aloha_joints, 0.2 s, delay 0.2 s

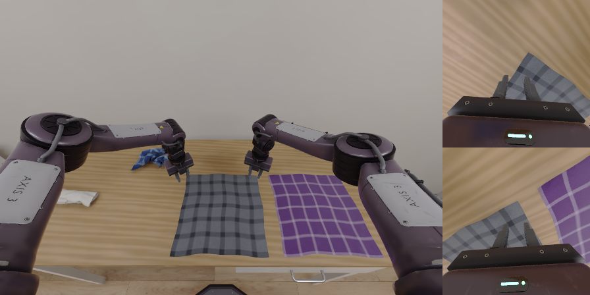R joints 82 16 -107 50 -69 7 -29, 600 -159 889, -2 2 -100, -42 -91 -1, 32. L joints 92 19 -128 64 -56 18 -9, 583 175 891, -1 -2 -100, 51 -86 1, 34. Torso joints 821. Base. Head 0 45. Camera 140 -1 1534, 70 0 -71, 0 -100 0
[1.606, 0.327, -2.228, 1.125, -0.975, 0.307, -0.155, 0.31, 1.424, 0.286, -1.874, 0.881, -1.209, 0.128, -0.505, 0.29, 0.821, 0.000, 0.000, 0.000, -0.002, 0.786]

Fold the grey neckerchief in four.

[1.497, 0.164, -2.207, 0.805, -1.023, 0.372, -0.535, 0.31, 1.403, 0.135, -1.993, 0.640, -1.158, 0.245, -0.782, 0.29, 0.819, 0.000, 0.000, 0.000, -0.001, 0.786]
